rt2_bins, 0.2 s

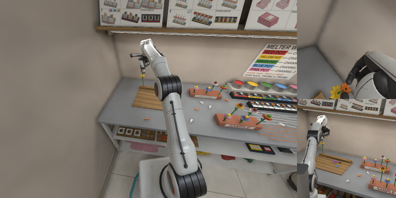R 876 105 204, -1 0 -100, 100 9 -1, 11, tips 25 43 155, 25 87 156, 9 63 89, -15 60 79, -31 59 72. Base. Camera 23 147 688, 70 -8 -71, -12 -99 0

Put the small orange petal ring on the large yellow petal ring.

0 128 128 117 128 128 128 255 128 128 128 128 128 128 128 128 128 128 128 128 128 128 128 128 128 128
